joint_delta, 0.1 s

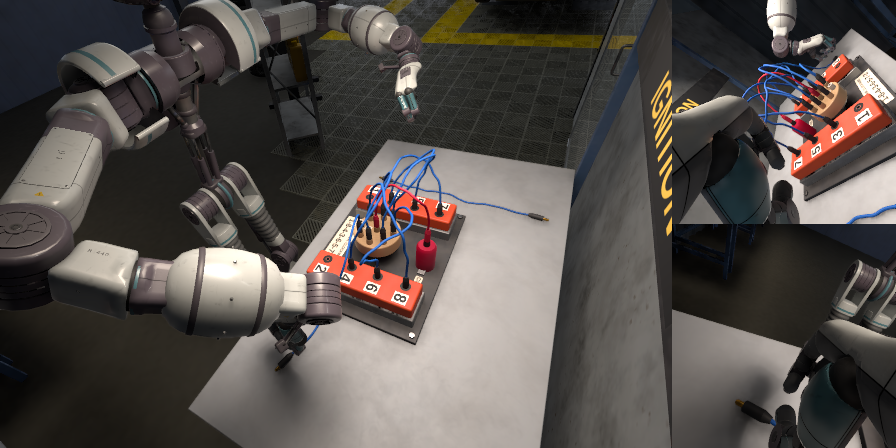R joints 100 52 -122 92 111 -88 -130, 527 -382 58, 1 -17 -99, -98 22 -5, 7, tips 24 39 133, 26 78 135, 9 54 93. L joints 33 84 -33 113 126 -41 -79, 567 367 242, 40 -19 -90, -19 94 -29, 6, tips 24 -39 133, 26 -77 135, 9 -54 93. Torso joints 562. Base. Camera 898 -598 807, -43 57 -70, 87 48 -14

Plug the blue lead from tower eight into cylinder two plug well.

R484453488463509477539499t500500500i500499500m500500500 L500500500500501501499499t500500500i500500500m500500500
